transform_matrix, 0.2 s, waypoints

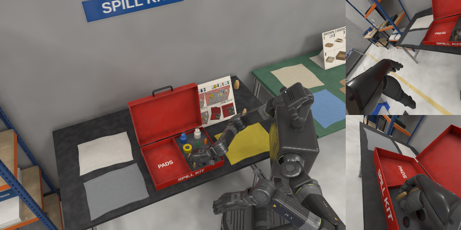R 471 15 60, 18 8 -98, 97 -16 17, 13, tips 16 32 124, 24 59 125, 7 59 126, -10 43 56, -22 42 51. L 268 397 337, 0 0 -100, -100 0 0, 96, tips 15 12 123, 21 -106 124, 4 -106 125, -13 -107 122, -28 -104 102. Base. Camera 341 983 1484, 17 -68 -71, -98 -19 -5
right matrix: 0.141 0.973 0.180 0.471 0.984 -0.159 0.085 0.015 0.111 0.165 -0.980 0.060; gripper: 0.013; thumb: 0.016 0.032 0.124; index: 0.024 0.059 0.125; middle: 0.007 0.059 0.126; ring: -0.010 0.043 0.056; little: -0.022 0.042 0.051
left matrix: 0.000 -1.000 0.000 0.268 -1.000 0.000 -0.002 0.397 0.002 0.000 -1.000 0.337; gripper: 0.096; thumb: 0.015 0.012 0.123; index: 0.021 -0.106 0.124; middle: 0.004 -0.106 0.125; ring: -0.013 -0.107 0.122; little: -0.028 -0.104 0.102
base: 0.000 0.000 0.000

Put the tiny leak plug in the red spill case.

right matrix: 0.141 0.973 0.180 0.471 0.984 -0.158 0.085 0.015 0.111 0.165 -0.980 0.059; gripper: 0.017; thumb: 0.016 0.030 0.124; index: 0.024 0.062 0.125; middle: 0.007 0.062 0.126; ring: -0.010 0.042 0.056
left matrix: 0.000 -1.000 0.001 0.268 -1.000 0.000 -0.001 0.397 0.001 -0.001 -1.000 0.337
